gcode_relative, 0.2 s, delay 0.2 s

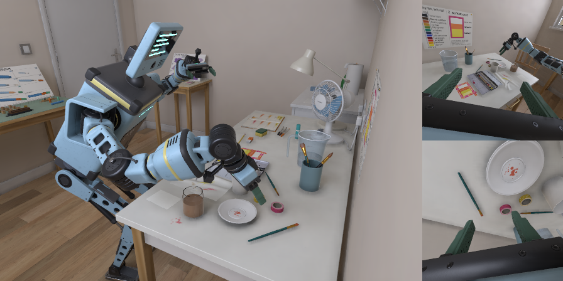R 692 -456 122, 42 26 -87, -53 85 0, 70. L 418 236 342, 48 -86 -19, -88 -48 -6, 110. Base. Camera 674 -1133 573, -14 91 -39, 99 15 -1

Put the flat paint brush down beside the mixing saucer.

M2
